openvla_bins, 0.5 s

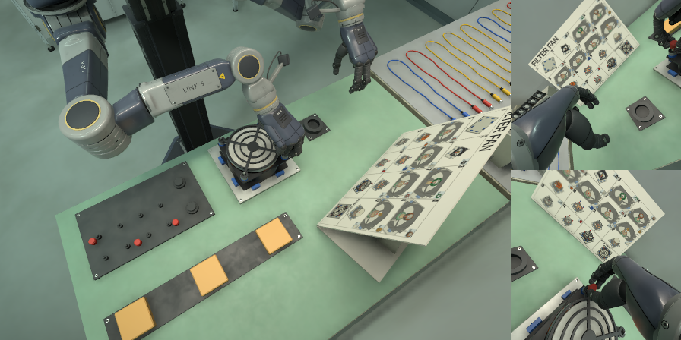R 77 -59 685, 0 47 88, 78 55 -30, 7, tips 16 37 124, 24 59 125, 6 58 125, -10 43 56, -22 42 51. L 249 -251 738, 0 48 88, -51 -76 41, 62, tips 15 -8 124, 23 -85 125, 6 -85 125, -10 -40 66, -22 -39 60. Base. Camera 680, 0 -47 -88

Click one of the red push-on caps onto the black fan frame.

128 134 139 128 128 128 0 128 129 127 128 127 128 128 127 128 128 128 128 128 128 128 128 128 128 128 128 128 164 128 128 128 128 128 128 128 128 128 128 128 128 128 128 128 128 128 128
